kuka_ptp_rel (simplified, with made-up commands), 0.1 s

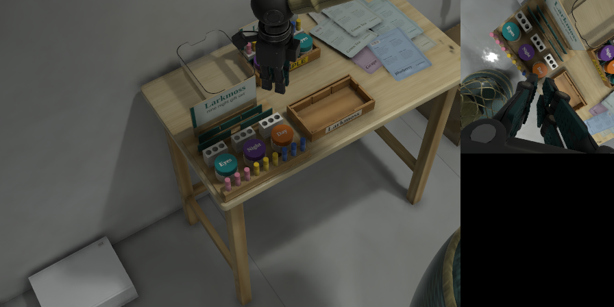R joints 135 5 57 93 -45 -69 19, 679 159 265, 4 -2 -100, 73 -68 4, 11. Torso joints 441. Camera -190 521 1324, 56 -16 -81, -35 -93 -6

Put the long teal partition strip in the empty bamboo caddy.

PTP_REL {A1 -1.19, A2 -0.26, A3 0.35, A4 -0.78, A5 -1.00, A6 0.42, A7 -3.35}
